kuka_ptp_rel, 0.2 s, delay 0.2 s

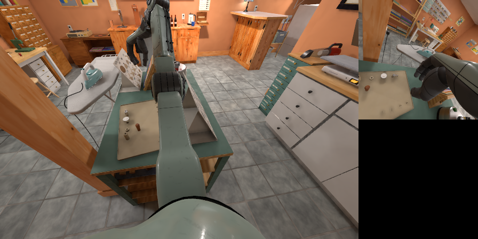R joints -29 91 40 34 -106 -41, 664 467 391, 0 4 -100, 4 100 4, 34, tips 19 29 149, 31 82 150, 8 83 150, -13 49 80. Torso joints 454. Base. Head 21 45. Camera 106 29 637, 66 25 -71, 36 -93 0

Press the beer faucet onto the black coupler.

PTP_REL {A1 -0.01, A2 -0.06, A3 0.16, A4 -0.01, A5 -0.07, A6 0.04}
GRIP(34.3)
SET_base({forward 27.3, left 1.1, turn_left 4.99})
